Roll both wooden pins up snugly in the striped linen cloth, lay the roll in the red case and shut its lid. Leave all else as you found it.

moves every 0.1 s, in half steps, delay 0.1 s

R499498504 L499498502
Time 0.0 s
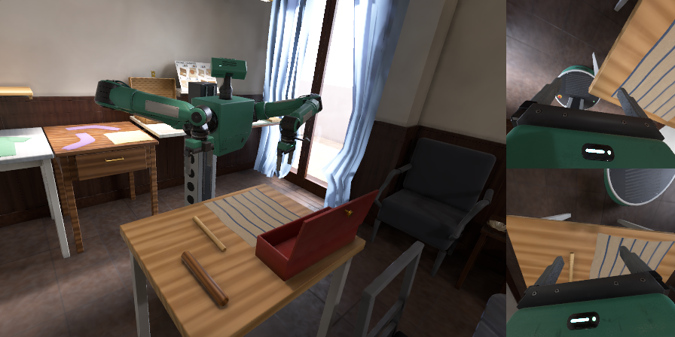C522 R455607503499600500554500584110e364544522 L549619565500600500446500416110e589550647

R499496504 L499496502
R499488502e503492497 L499488504e501492498
R499478502e503482497 L499478504e501482498
R499470504e503472497 L499470504e501472498
R499462504e503466497 L499464502e501466498
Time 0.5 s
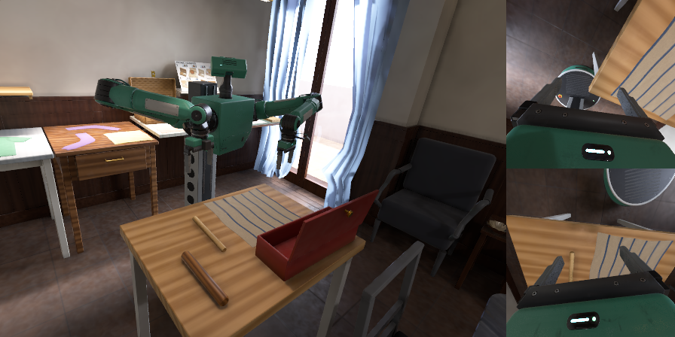C522 R455604503499600501554500584110e364540522 L549616565500600500446500416110e589547647

R499454502e501462496 L499454502e499460498
R499448502e501462496 L499448504e498456499
R499450504e501462496 L499450504e500458500
R499454504e503460497 L499454502e501460498
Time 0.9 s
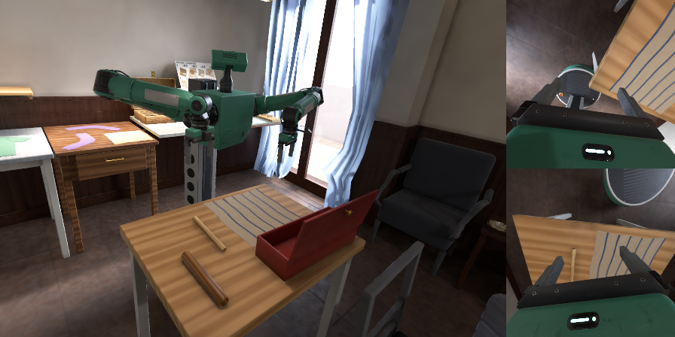C522 R455594503499600500554500584110e364531522 L549606565500600500446500416110e589537648

R499456502e503460497 L499456502e499460498
R499460502e503462497 L499460502e499462498
R499462504e503464497 L499464504e501464498
R499460504e501464496 L499460504e501464498
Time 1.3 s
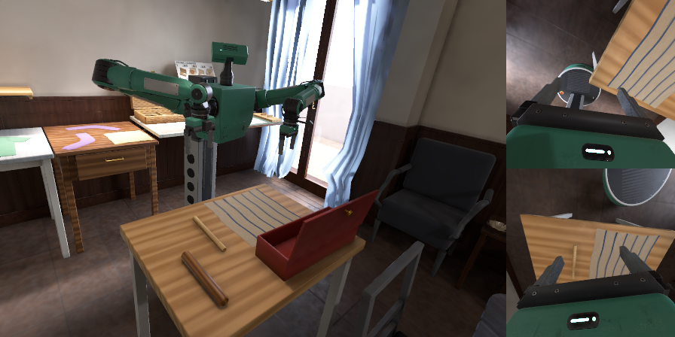C522 R455585503499600501554500584110e364522522 L549597565500600500446500416110e589528648

R499460504e503462497 L501460504e501462498
R499458504e503462497 L499458502e501462498
R499458502e503462497 L499458502e499462498
R499460502e503464497 L499460504e501464498
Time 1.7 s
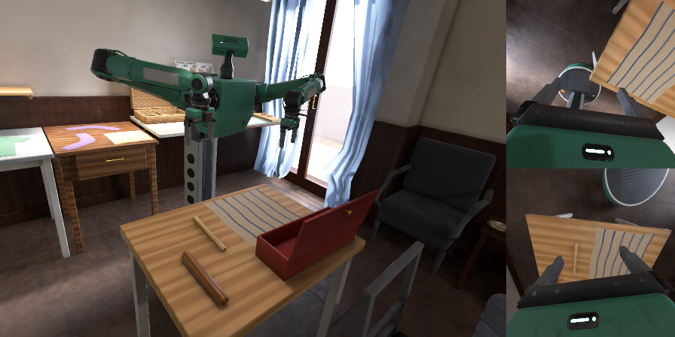C522 R455576503499600500554500584110e364513522 L549588565499600500446500416110e589519648

R499462504e502466494 L499462504e501466498
R499458504e502462494 L499460504e501462498
R499456504e503458497 L499458504e499458498
R499456504e503460497 L499456504e499460498
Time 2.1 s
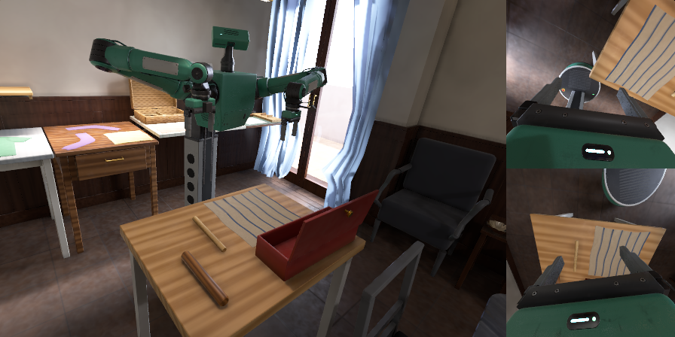C522 R455567503499600500554500584110e364504522 L549580565499600500446500416110e589510648

R499458504e503462497 L499456502e499462498
R499458502e503464497 L499460502e499464498
R499462502e503466495 L499464504e501466498
R499462504e502464494 L499462504e501464498
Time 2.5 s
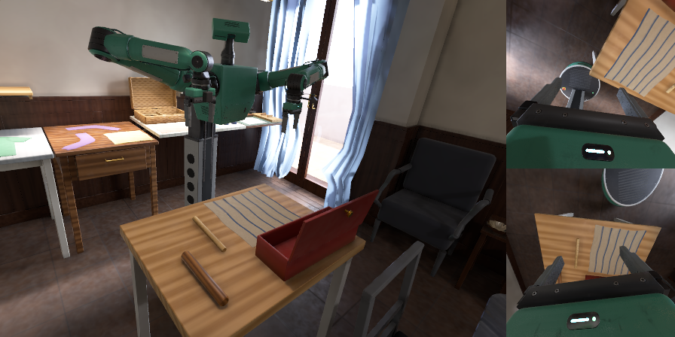C522 R455559503499600500554500584110e364496522 L549571565500600500446500416110e589502648

R499456504e503460497 L499456502e501460498
R499456504e503460497 L499456504e499460498
R499460504e503464495 L499460504e501462498
R499464504e503462495 L499464504e501464496
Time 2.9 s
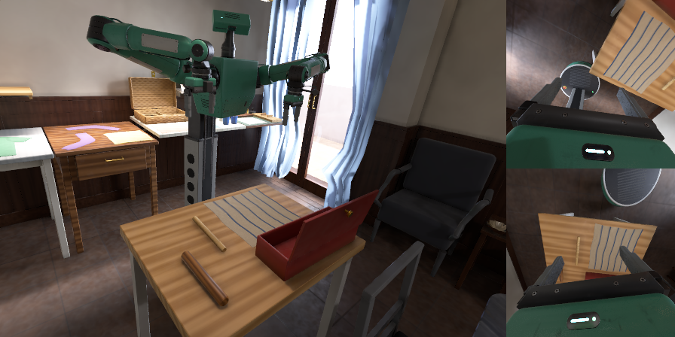C522 R455550503499600500554500584110e364487522 L549562565500600500446500416110e589493648

R499470504e503462495 L499472504e501468496
R499480504e503474495 L499480502e501478496
R499488504e503490497 L499488502
hold
